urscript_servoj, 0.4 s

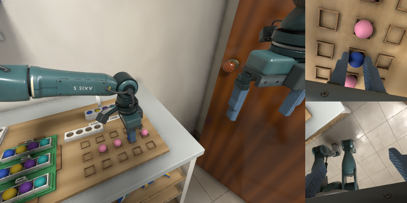R joints 129 65 -96 122 -60 106 -119, 323 -258 255, 0 0 -100, 0 -100 0, 110. L joints 101 13 -112 84 -76 72 -3, 483 25 39, 0 0 -100, 94 35 0, 26. Torso joints 355. Base. Camera 116 -10 449, 81 -10 -58, -12 -99 0
servoj([2.2458, 1.1262, -1.6669, 2.1306, -1.0416, 1.8433, -2.0772]) # right
rq_move(0) # right
servoj([1.7677, 0.2288, -1.9510, 1.4668, -1.3347, 1.2648, -0.0520]) # left
rq_move(195) # left
set_torso([0.355])
set_base([0.000, 0.000, 0.0000])

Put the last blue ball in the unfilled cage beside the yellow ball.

servoj([2.2471, 1.1252, -1.6660, 2.1296, -1.0400, 1.8446, -2.0766]) # right
servoj([1.8661, 0.3540, -1.9497, 1.6221, -1.2979, 1.2933, -0.0400]) # left
rq_move(200) # left
